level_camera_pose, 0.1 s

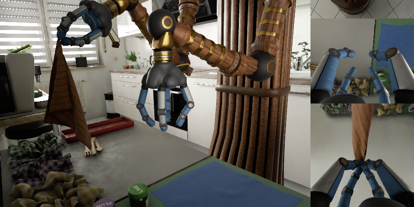R -286 -72 699, -70 50 -52, 14 -61 -78, 7, tips 0 -14 177, 7 -2 174, 1 13 175, -10 1 175. L 21 197 627, 0 100 0, 99 0 -15, 64, tips 0 42 179, 42 0 179, 0 -42 179, -42 0 179. Base. Camera 1100, -1 22 98, 100 5 0
R428482425430550448514439422007t500500500i500500500m500500500r500500500 L505549407500600500599500485064t500500500i500500500m500500500r500500500 B500500500

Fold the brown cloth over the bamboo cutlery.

R428482425430550448514439422000t500508496i492501495m499489493r511499493 L505549407500600500599500485065r499500500
